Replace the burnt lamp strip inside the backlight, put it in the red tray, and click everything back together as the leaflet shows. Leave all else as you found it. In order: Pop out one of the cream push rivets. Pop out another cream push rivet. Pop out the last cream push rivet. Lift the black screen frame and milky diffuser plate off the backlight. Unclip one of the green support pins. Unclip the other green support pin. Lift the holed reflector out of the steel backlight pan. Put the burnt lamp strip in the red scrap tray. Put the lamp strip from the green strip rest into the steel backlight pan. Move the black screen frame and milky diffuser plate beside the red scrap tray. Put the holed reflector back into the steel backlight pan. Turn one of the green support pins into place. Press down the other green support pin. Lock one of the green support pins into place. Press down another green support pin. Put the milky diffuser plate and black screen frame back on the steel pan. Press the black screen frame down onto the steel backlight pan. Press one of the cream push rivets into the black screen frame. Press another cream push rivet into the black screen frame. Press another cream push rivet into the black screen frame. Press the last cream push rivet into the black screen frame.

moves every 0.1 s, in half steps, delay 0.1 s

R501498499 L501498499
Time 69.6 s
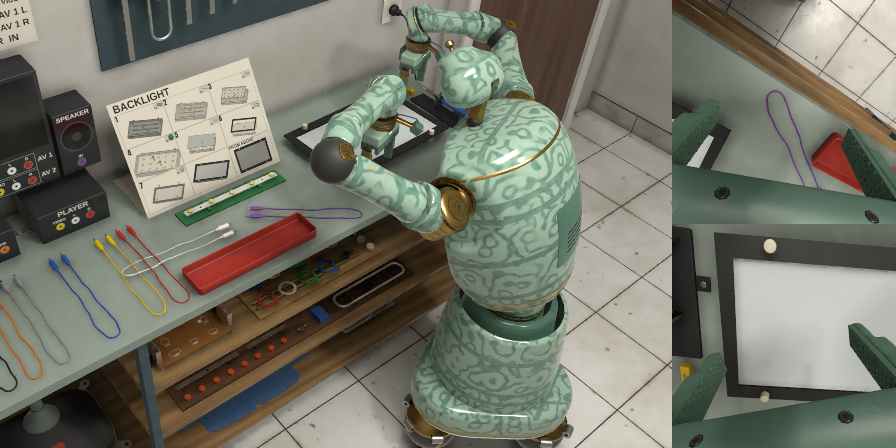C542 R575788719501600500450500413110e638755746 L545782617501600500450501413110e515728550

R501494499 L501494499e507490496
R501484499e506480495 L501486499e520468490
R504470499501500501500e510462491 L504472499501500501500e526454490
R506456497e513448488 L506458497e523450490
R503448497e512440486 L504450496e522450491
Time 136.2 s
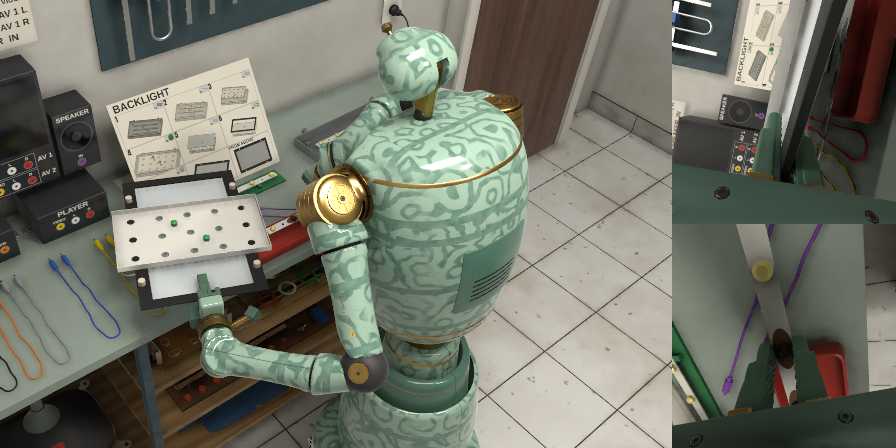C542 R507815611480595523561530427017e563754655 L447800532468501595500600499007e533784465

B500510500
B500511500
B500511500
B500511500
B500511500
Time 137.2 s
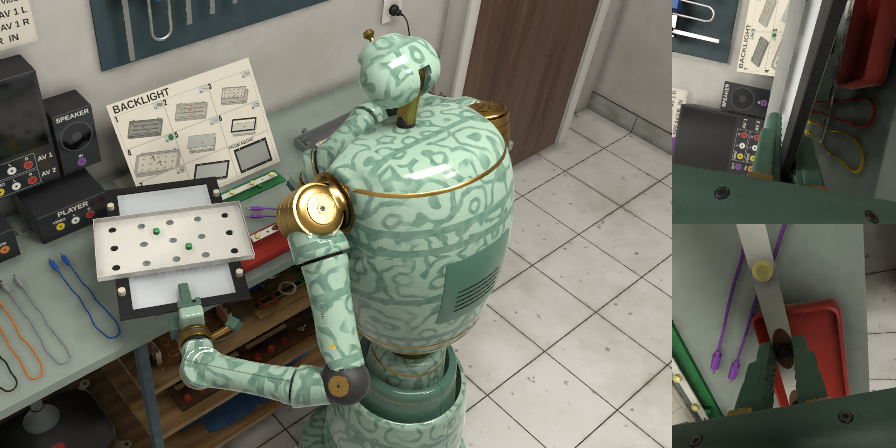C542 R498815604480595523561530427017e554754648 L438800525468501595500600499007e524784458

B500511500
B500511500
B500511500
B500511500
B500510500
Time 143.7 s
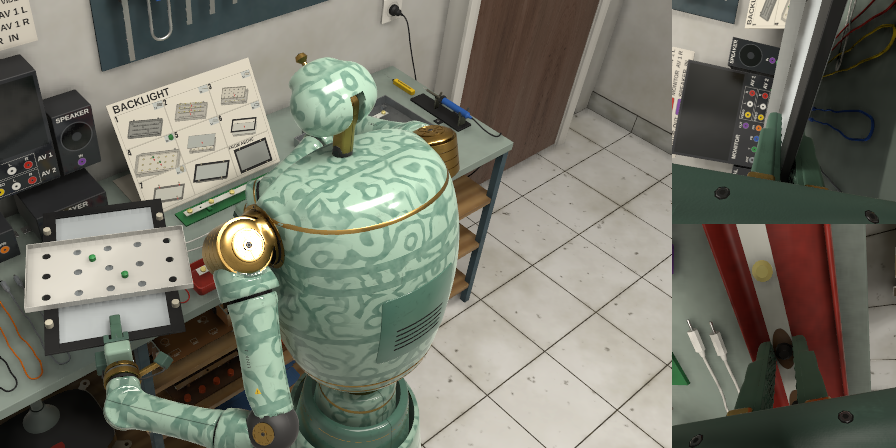C542 R469822580482596523561529427017e525757623 L407800501469500595500600500007e493784433

R503512500
R503504500500500500510
R500500500500500500509
hold
hold
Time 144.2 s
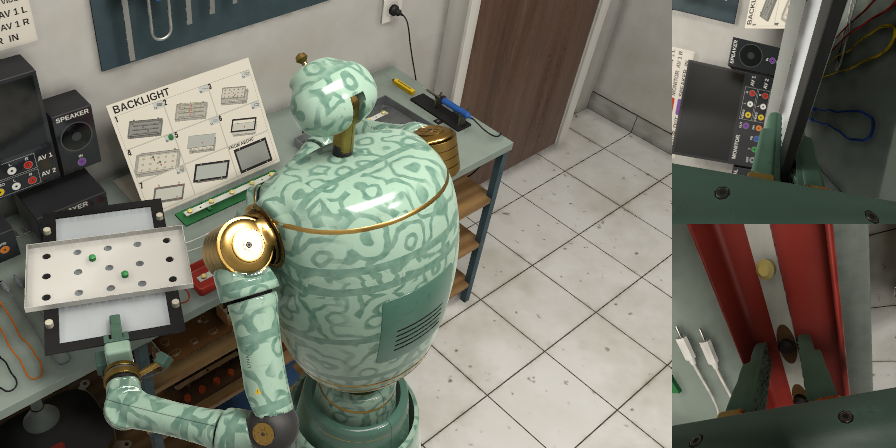C542 R469825580481596523562529427026e526760622 L407800501469500595500600500007e493784433

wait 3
R499460510
R496426524497500500508
R487436555493500496500
R479468583490500490500
R476488598487500490500
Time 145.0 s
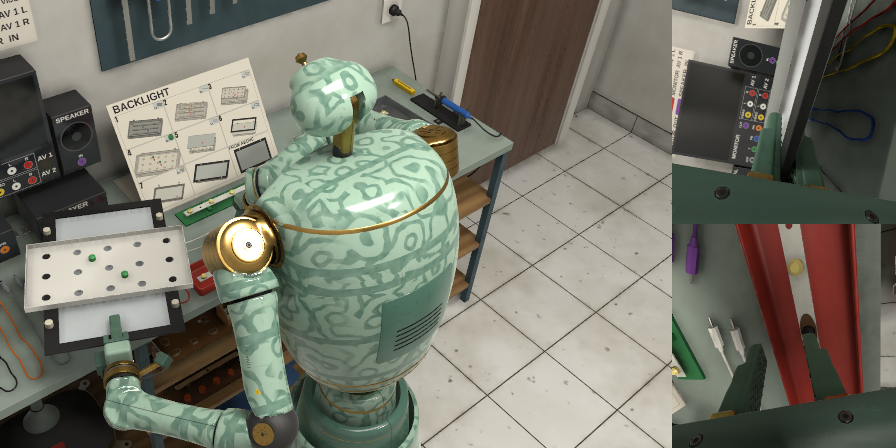C542 R468815585482596520562527426034e528753626 L407800501469500595500600500007e493784433

R476490600487500490500
R476490600489500491500
R476490600489502491500
R477492599489502491500
R476490598490500490500
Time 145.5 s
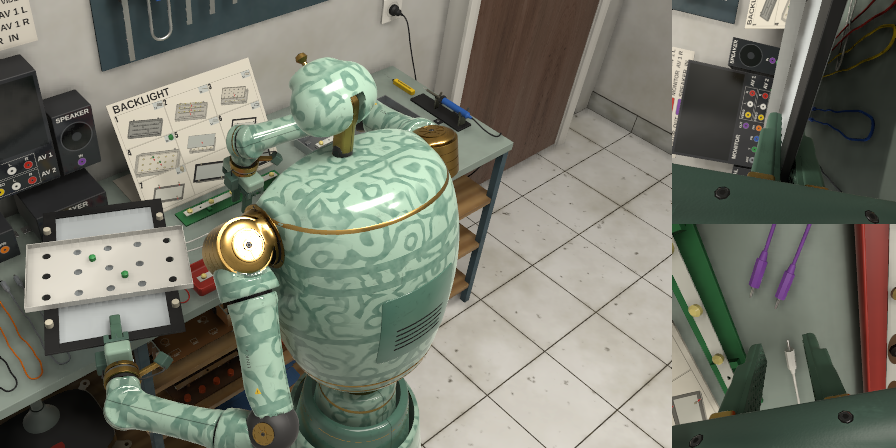C542 R461812612492599509564512424034e534750630 L407800501469500595500600500007e493784433

R476490598490500490500
R476490592490500493500
R487494558494500494500
hold
R499498501 L501494499
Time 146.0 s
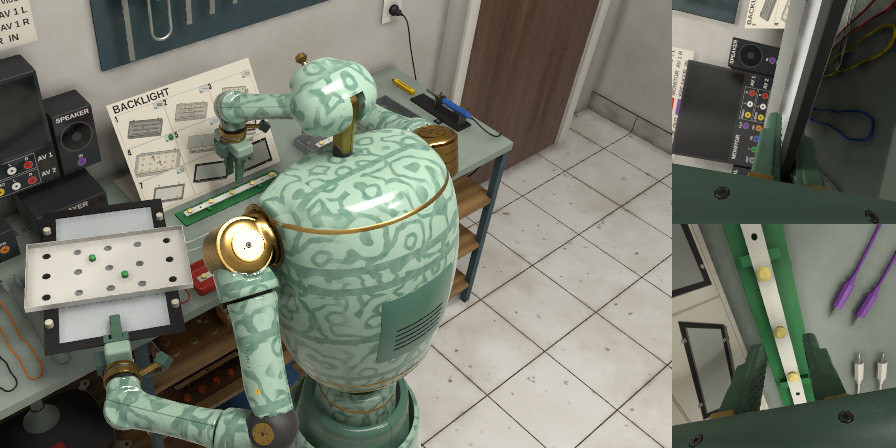C542 R455810635500600499564499423034e527748627 L407800501469500595500600500007e493784433

R500498500501500501500
hold
R501500499
hold
R499508499
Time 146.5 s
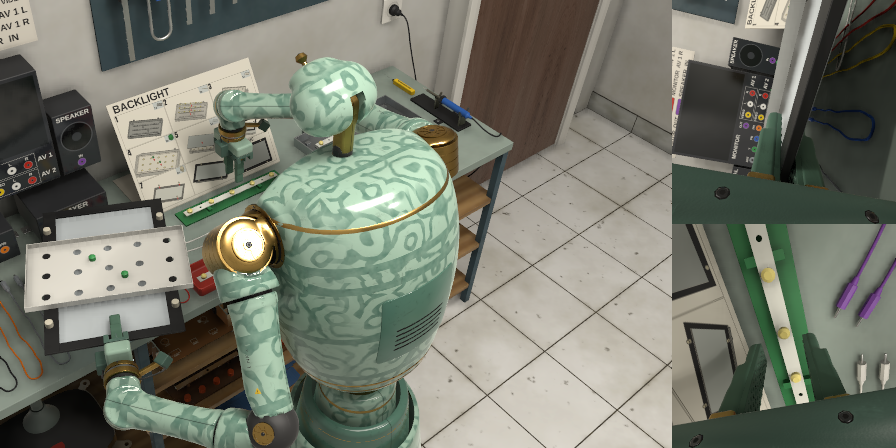C542 R455810635500600500564500423034e527748627 L407800501469500595500600500007e493784433

R493538496
R489566494501498501500
R492566497
R499548499
R501524499
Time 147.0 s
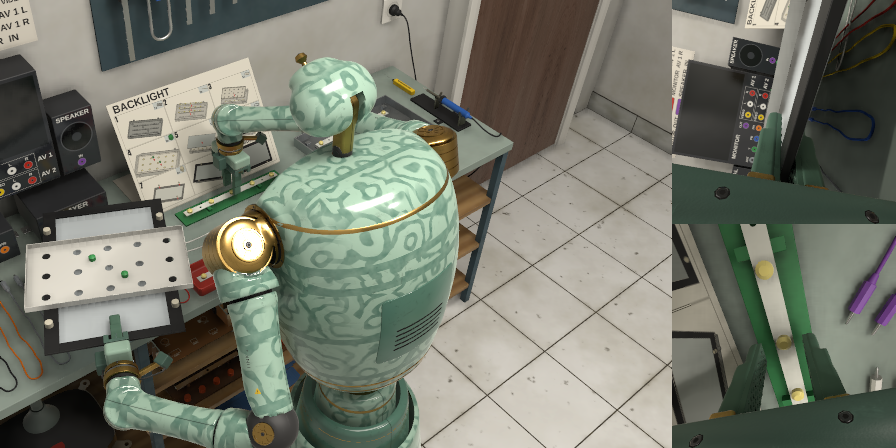C542 R453821634500600500565500424034e524754623 L407800501469500595500600500007e493784433

hold
hold
hold
R500498500500500500466
hold
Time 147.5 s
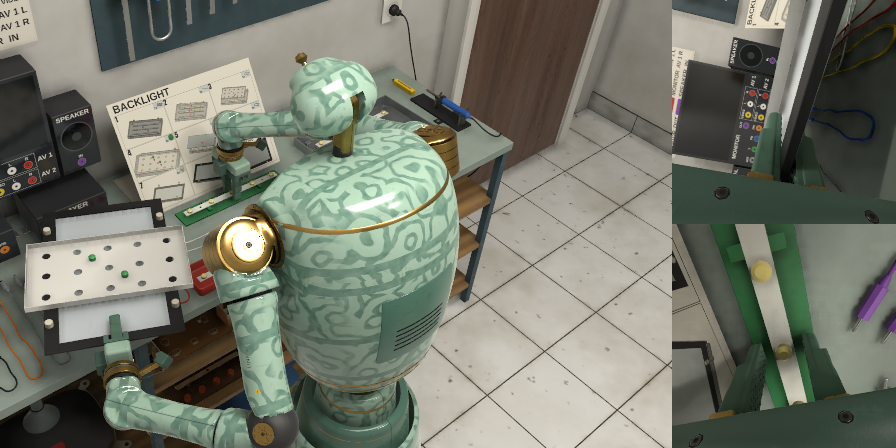C542 R453824634499600500565501424029e524755622 L407800501469500595500600500007e493784433

hold
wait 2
R503492500
R503480500
R500456500
R499430499
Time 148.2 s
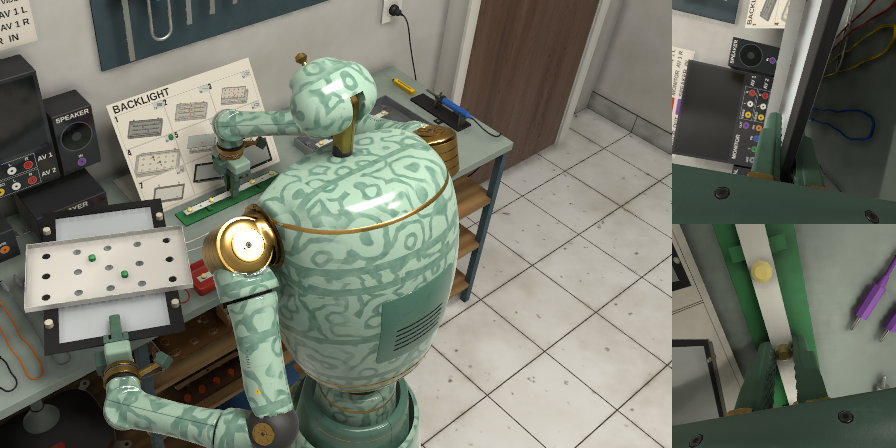C542 R453823634499600500565501424017e524755623 L407800501469500595500600500007e493784433

R501436499
R503468500
hold
hold
hold
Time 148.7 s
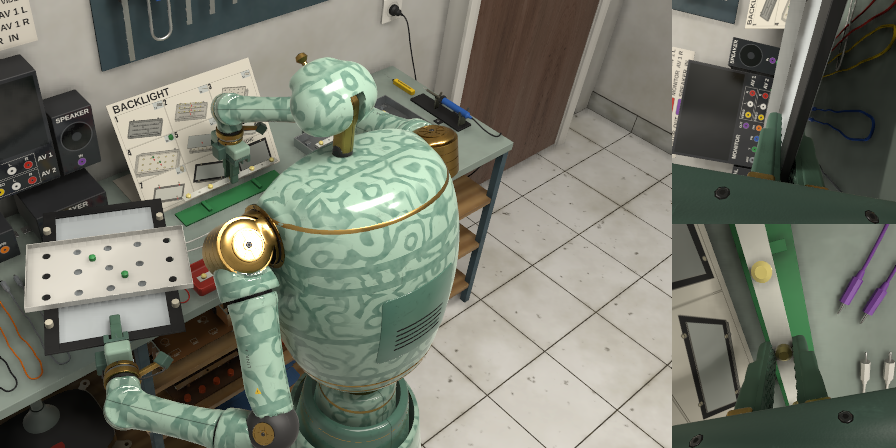C542 R453812634499600500565501424017e525749625 L407800501469500595500600500007e493784433

R501498499
hold
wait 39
Le494492489
Le484474470
L503496500e477464460
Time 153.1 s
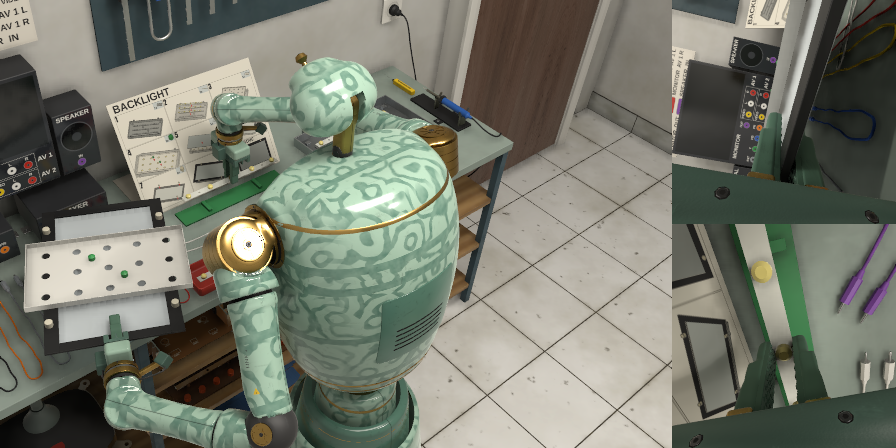C542 R453812634499600500565501424017e525749625 L407800501468500595500600500007e492783432

R503496492500498500500 L506496500504494501500e496476479
R506496480500496500500 L507498501504482501500
R509494480499494499500 L511496503506474503500
L514496503507472501500
L511496503507472501500
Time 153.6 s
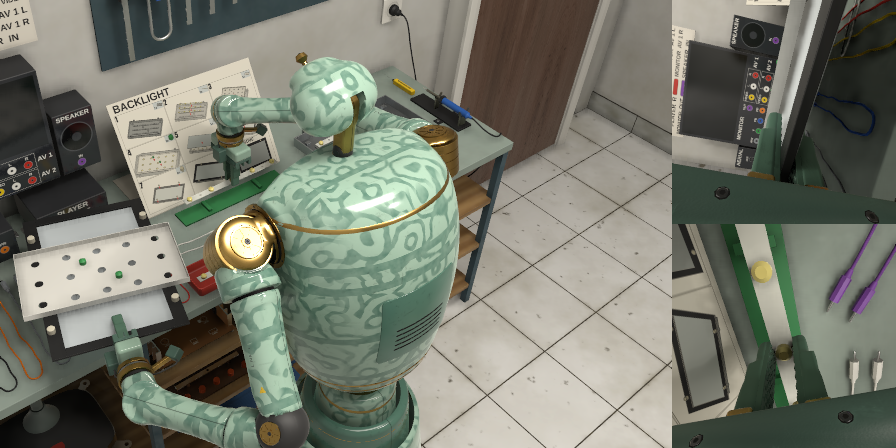C542 R454811631500600500567500426017e526749626 L409801501454501589500600499007e497778429

L511496503506472503500
R501498499 L511494503507474504500
L513494501507474504500
L510496501506480503500
hold
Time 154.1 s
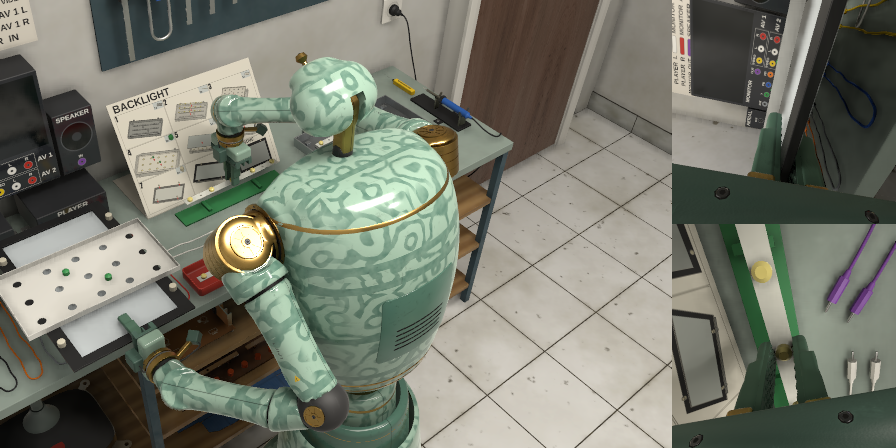C542 R454811631500600500567500426017e526749626 L412801501431500572500600500007e514780442

L501494501504500504500
hold
hold
B500499500
B500494500
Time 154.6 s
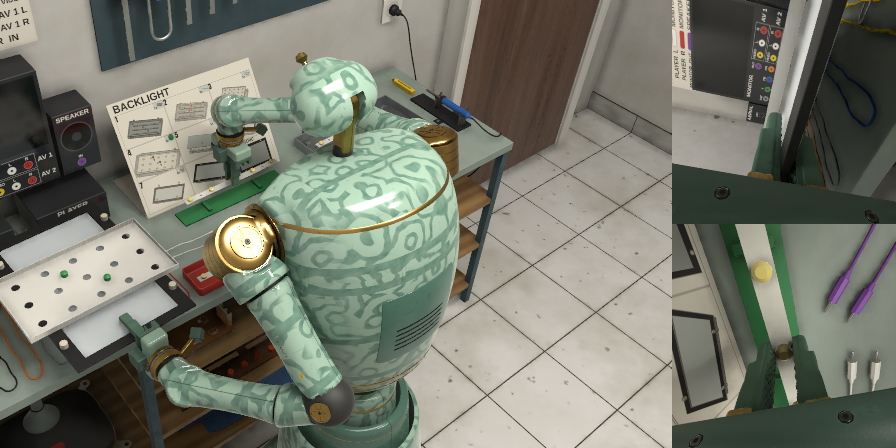C542 R454811631500600500567500426017e526749626 L412801502430500571500600500007e517780444

B500487500
B500480500
B499473500
B499466500
B500460500
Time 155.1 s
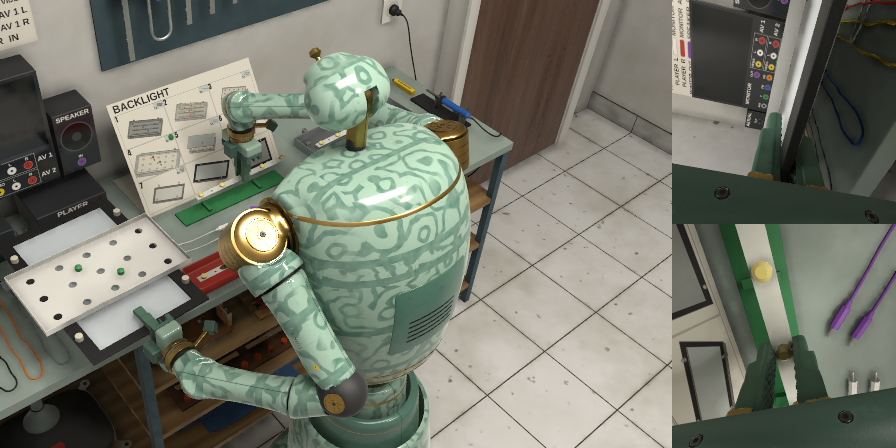C542 R461811637500600500567499426017e532749631 L419801508430501571500600500007e523780449

B500453501
B499448501
B499444500
B499441500
B499439500
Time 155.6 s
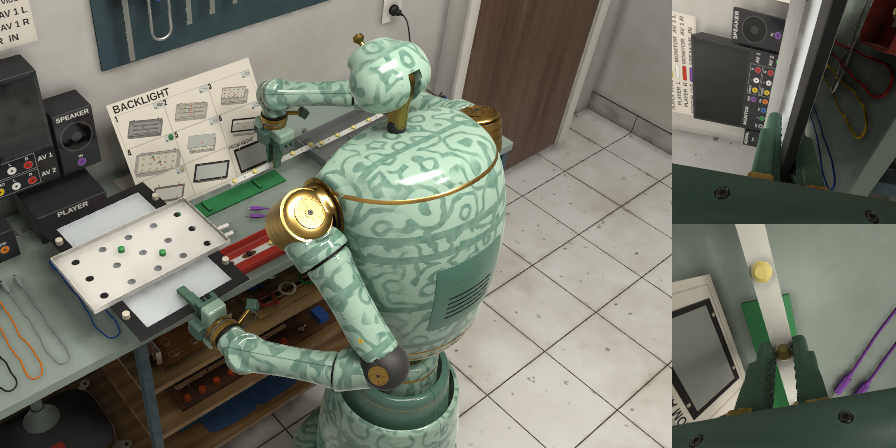C542 R482811654500600500567500426017e552749647 L440801524430500571500600500007e543780465

L500496500 B499436500
B499434501
B499434501
B500435500
B500437500
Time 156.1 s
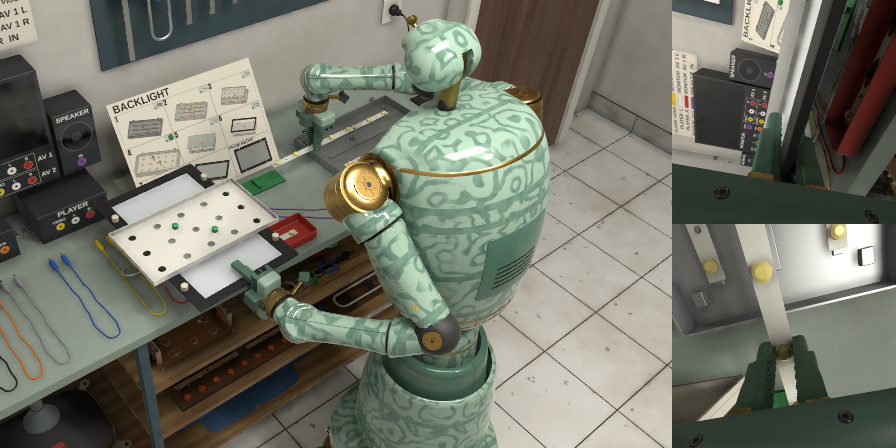C542 R509811675500600500567500426017e578749668 L467801545430500571500600500007e570780486

B499439500
B499441500
B499446500
B499451501
B500456501
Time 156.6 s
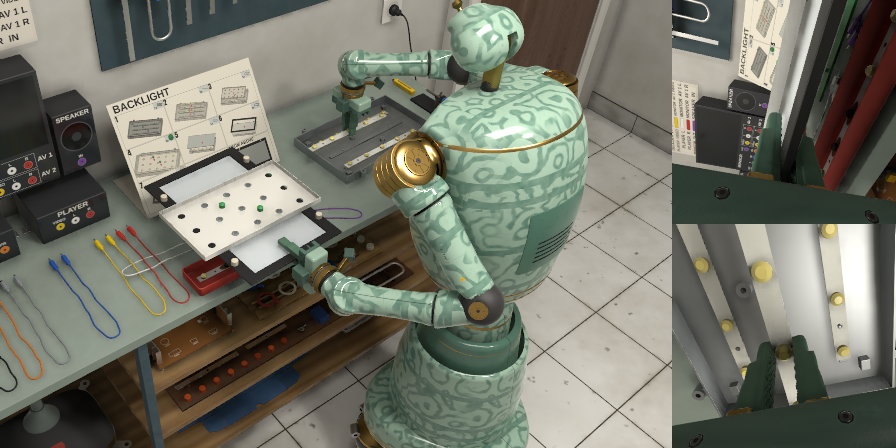C542 R533811695500600499567500426017e603749688 L491801565430500571500600500007e594780506

B500462500
B499468500
B499475500
B500482500
B500489500
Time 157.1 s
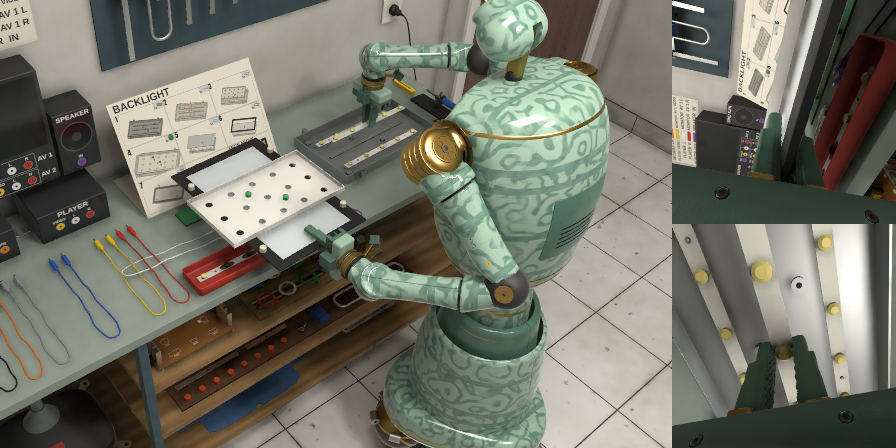C542 R546811705500600499567500426017e617749700 L505801576430500571500600500007e609780518

hold
hold
hold
hold
hold
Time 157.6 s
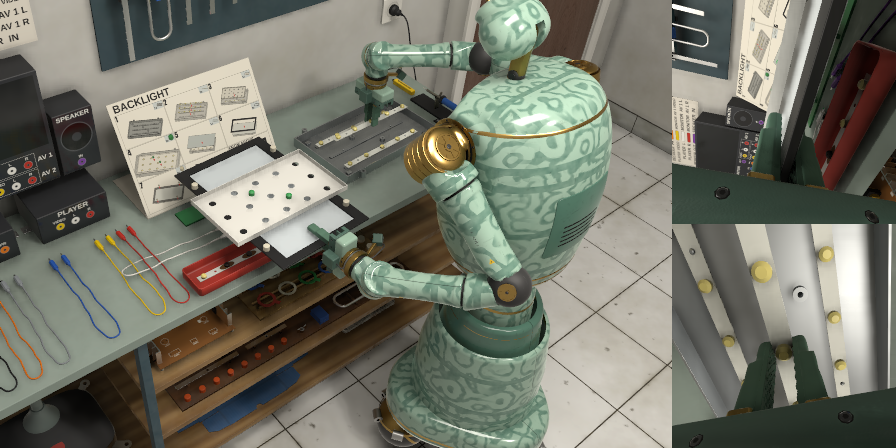C542 R547811706500600500567500426017e619749702 L506801577430500571500600500007e611780520

hold
L501500499500500500500
hold
hold
hold
